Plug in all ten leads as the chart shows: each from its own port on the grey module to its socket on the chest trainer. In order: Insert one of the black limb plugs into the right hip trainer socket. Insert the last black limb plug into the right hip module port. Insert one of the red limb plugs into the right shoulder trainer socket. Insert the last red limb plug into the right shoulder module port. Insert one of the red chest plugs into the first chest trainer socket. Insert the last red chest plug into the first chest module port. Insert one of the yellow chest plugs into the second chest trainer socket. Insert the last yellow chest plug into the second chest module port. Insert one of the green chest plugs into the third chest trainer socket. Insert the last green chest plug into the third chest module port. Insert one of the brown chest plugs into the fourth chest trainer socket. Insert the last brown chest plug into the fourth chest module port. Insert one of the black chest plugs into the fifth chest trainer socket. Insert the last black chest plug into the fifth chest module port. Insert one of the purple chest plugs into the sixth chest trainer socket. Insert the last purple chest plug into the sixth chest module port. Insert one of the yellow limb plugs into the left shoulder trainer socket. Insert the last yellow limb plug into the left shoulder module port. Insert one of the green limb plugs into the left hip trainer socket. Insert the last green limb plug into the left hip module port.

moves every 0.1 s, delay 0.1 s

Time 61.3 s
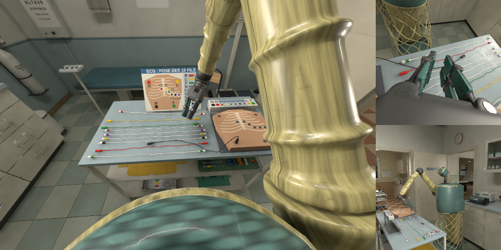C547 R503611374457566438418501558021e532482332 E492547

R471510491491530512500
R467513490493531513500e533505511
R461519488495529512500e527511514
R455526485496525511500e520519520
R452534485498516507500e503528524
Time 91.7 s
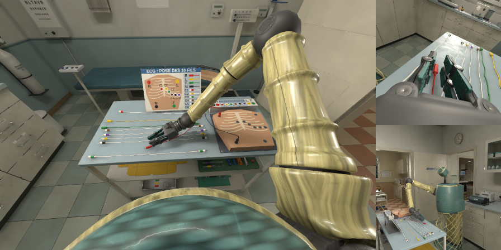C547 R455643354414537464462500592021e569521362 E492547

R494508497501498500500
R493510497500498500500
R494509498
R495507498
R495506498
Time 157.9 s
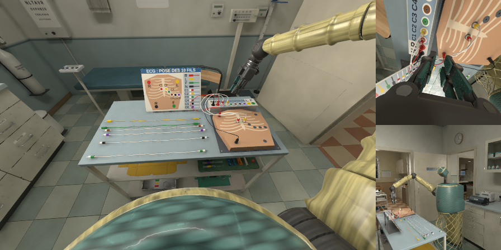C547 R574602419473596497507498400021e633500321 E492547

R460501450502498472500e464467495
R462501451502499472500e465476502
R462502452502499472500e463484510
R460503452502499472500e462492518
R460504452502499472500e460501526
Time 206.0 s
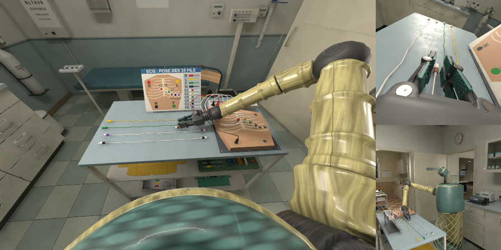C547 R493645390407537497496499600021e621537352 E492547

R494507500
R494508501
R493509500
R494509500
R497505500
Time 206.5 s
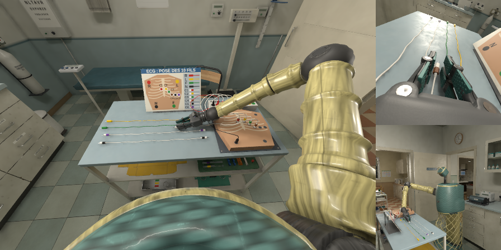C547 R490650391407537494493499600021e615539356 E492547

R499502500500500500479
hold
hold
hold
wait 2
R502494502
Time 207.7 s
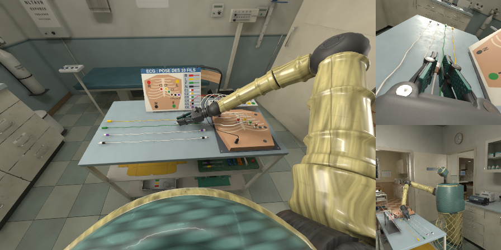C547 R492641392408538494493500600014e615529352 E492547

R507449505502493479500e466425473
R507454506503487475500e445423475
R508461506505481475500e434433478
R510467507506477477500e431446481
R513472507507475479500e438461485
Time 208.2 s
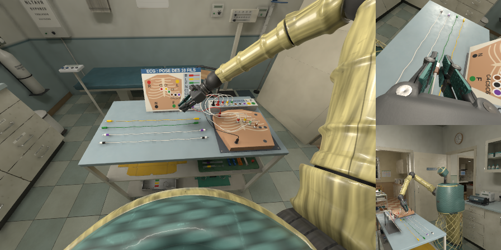C547 R498613395431570483475498597014e597493339 E492547

R515477507508474482500e449473487
R516481506509473484500e459481489
R518483506510472485500
R520485507511472486500
R521487507513472488500
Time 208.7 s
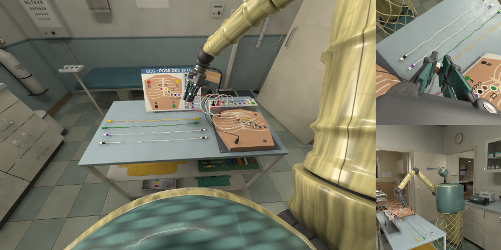C547 R505602399464589472436498577014e573478331 E492547

R523490507514472489500
R525492507515473491500e500488485
R527495508516473493500e512490485
R528497509516472494500e515489484
R529499508517472496500e518489483
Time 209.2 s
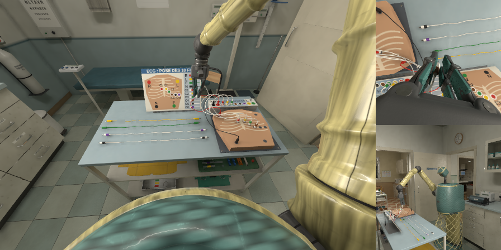C547 R518596403494599486406499535014e571471323 E492547

R528500508517473498500e525491482
R530500509517473499500e534495483
R532501511517472501500
R533501512515472503500
R533502512513471504500
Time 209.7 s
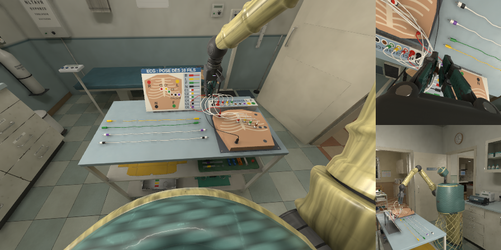C547 R534596408498599516401500483014e587468315 E492547

R534501514510470505500e571527494
R536500516507470505500e566531496
R535500517504470503500e557534500
R533500517502470502500e550538504
R532499518501469501500
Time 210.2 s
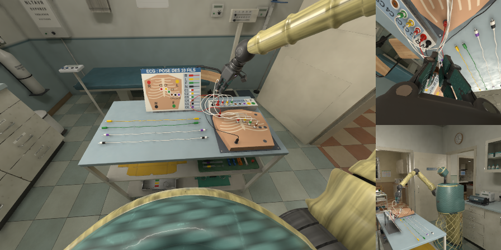C547 R554596417474593527430501429014e622483312 E492547

R533499519501468500500
R536499521500469500500
R538499523500469500500
R542500525500471500500
R548502527500476500500
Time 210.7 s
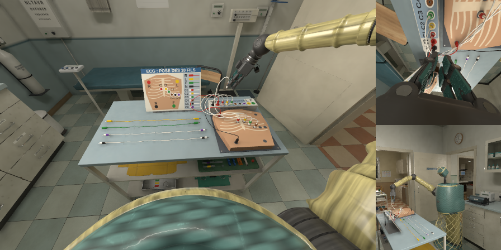C547 R573595428462592508482501402014e642508319 E492547

R549514525501484500500
R544529522501493499500
R532543515e503527514
R517552508
R506552503
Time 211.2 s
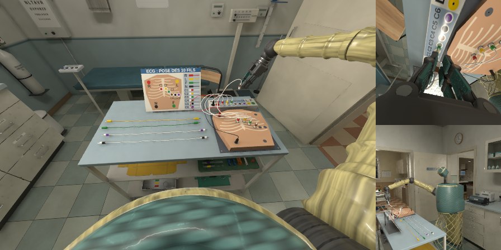C547 R596606441461592498507501400014e645524328 E492547

R501544501
R499533500
R498523500
R498513499500500500500
R499504499
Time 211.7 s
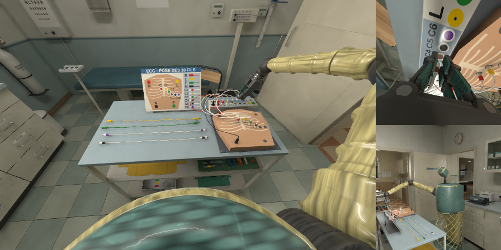C547 R598628442462592499507501400014e644532333 E492547

hold
hold
hold
hold
hold
R497498500
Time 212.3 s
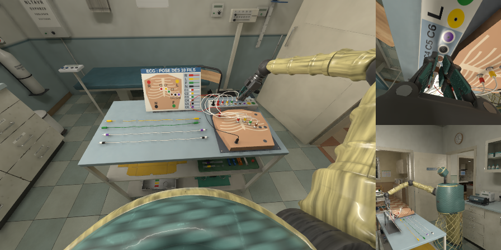C547 R598629442462592499507501400014e644533333 E492547

hold
R498499499
hold
hold
R499499500
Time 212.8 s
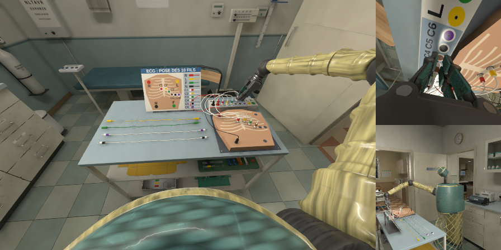C547 R598629442462592499507501400014e644533333 E492547

hold
hold
R499502498
R499505497
R500507497
R500506498
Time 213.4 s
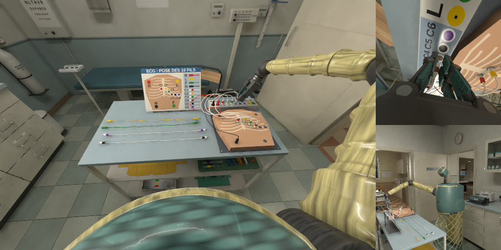C547 R598630442462592499507501400014e645533333 E492547

R499506499
R499506499500500499500
R499505499
hold
hold
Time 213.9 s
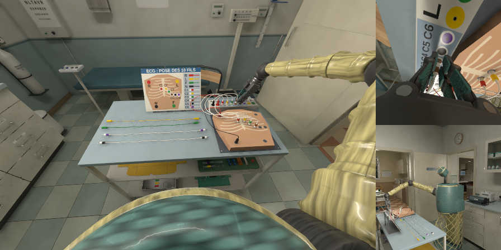C547 R598633441462593499507501400014e645534334 E492547

R499502500500500500500
R500504500
R500506500
R500508500
R500508500
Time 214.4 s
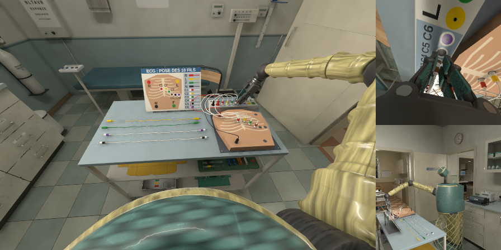C547 R598634441462592499507501400014e645534334 E492547

R500510500
R500511500
R500510500500500500500
R500507500
R500504500
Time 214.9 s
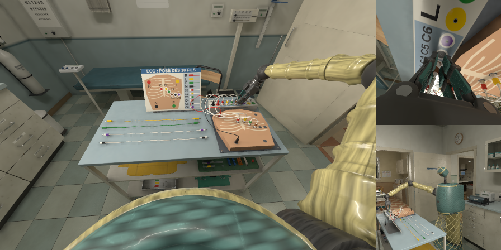C547 R598636442460592499507502400014e645536334 E492547

R499501500
R499499500500500498500
R499497500500500498500
hold
hold
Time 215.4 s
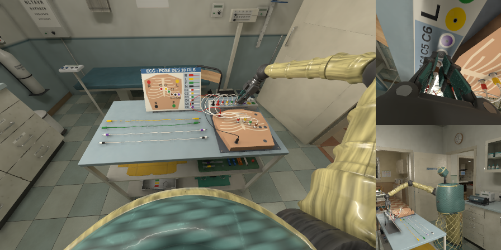C547 R598636441462592499507501400014e645535334 E492547

R499499499
hold
hold
hold
R500499500500500500510
R500499500500500500507
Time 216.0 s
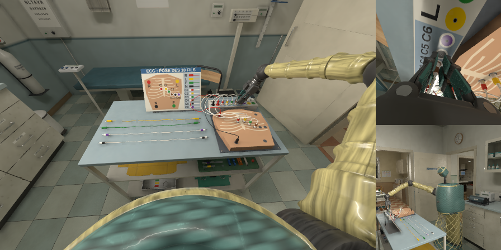C547 R598636441462593499507502400014e645534334 E492547

hold
R499500499
R500496499
R502485500
R504473501
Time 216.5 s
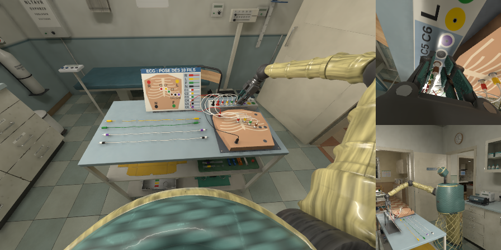C547 R598635441462593499507502400024e645534334 E492547

R507460500
R507450498
R502444492
R490447484500499499500
R473461472500499497500e504474479
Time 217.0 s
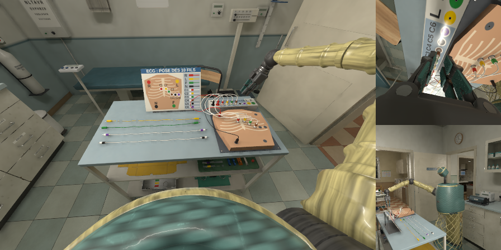C547 R601613440462593499507502400021e646525327 E492547

R459478464500499492500e498470481
R453492461500499486500
R450499462500498481500
R450500463501498476500e456452503
R452500464502499474500e460467508
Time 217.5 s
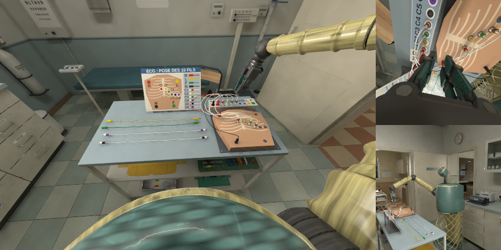C547 R581602421481598500509502400021e640505319 E492547

R455501466502499475500e467483514
R458502468501499476500e461485519
R458502470501499477500e445476519
R456502470502499478500e430470516
R457502470502499478500e422471514
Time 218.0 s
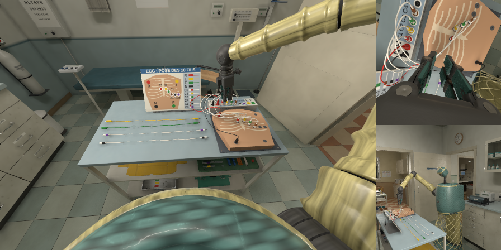C547 R559603404523597504511501401021e616491326 E492547

R459503470502499478500e418477513
R460504471502500479500e416483512
R460507471502500479500e423496515
R460510470502499478500e440515525
R463515472502500478500e444527530
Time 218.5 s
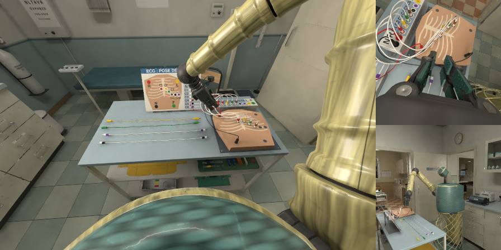C547 R538605388560579509513501401021e573480333 E492547

R466523475502500479500e430527525
R466531476502500479500e418529519
R469540478502500481500e420538518
R476550482501501485500e430547518
R486553488500501491500e450547518
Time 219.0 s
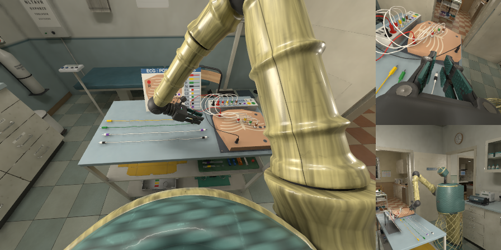C547 R518620372588546513514501401021e535496345 E492547

R492548492500500496500e469541516
R495536495e483530512
R497525497e491520507
R499512499e496509503
Re500502501
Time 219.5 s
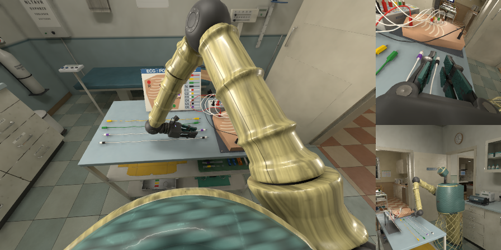C547 R513642368592537513514500401021e517516352 E492547

R500499500
hold
hold
hold
R501500500
hold
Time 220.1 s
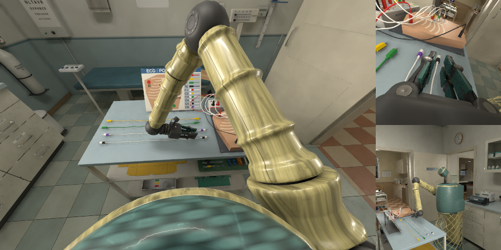C547 R513643368592538513514500401021e517516352 E492547

hold
hold
R506503500500501500500
R512507500
R516510501500501500500
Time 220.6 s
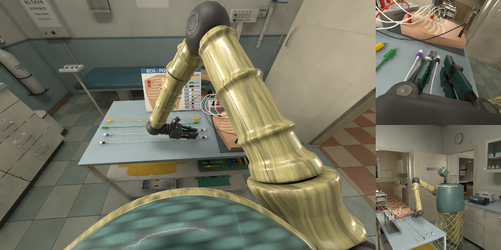C547 R515644368592538512513500401021e518517353 E492547

R518510501500501499500e509507507
R518507501
R516504501500501500500
R515502501
R514502501
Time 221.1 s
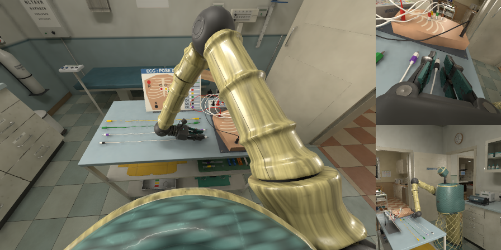C547 R524648369592537510511500401021e522519355 E492547

R510503501
R505504500
R501503500
R500502500500500500490
R500502500500500500490
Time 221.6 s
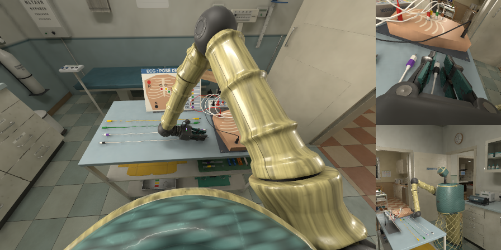C547 R527649370592537510511500401021e524519356 E492547

R500502500500500501491
R500502500500500501493
R500502500500500500493
R500502500500500500493
hold
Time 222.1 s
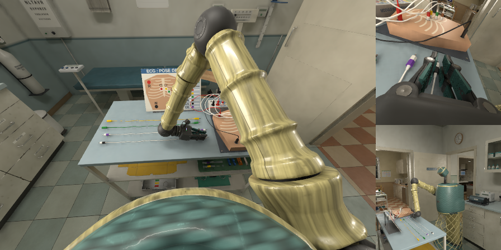C547 R527649369593537510511500401014e523519356 E492547

hold
R492500499e500502501
R483497498
R474488497
R470477497e489487490
R477461497e500474486
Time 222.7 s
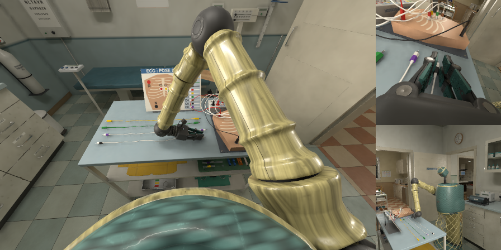C547 R521647368592537510511500401014e520518354 E492547

R490448499500500501500e512461482
R504442500500500504500e529452479
R516443501499500507500e545450479
R528452502498501512500e563453480
R537462503498501516500e577459480
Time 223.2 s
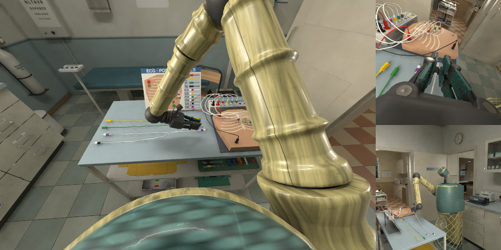C547 R518621368590543511512500401014e532497345 E492547

R545474503498501519500e574458469
R551483503498501522500e562453453
R554489503497500525500e556454445
R557494503497500526500e556461444
R560498504498501526500e556471447
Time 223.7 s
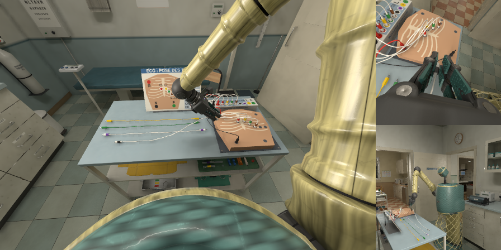C547 R540608370571570507510500401014e568472325 E492547

R560500504498501526500e557480451
R559499504498500526500e561489455
R559500503498500526500e565499459
R560502503498501526500e570510463
R560502504498501526500e574520465
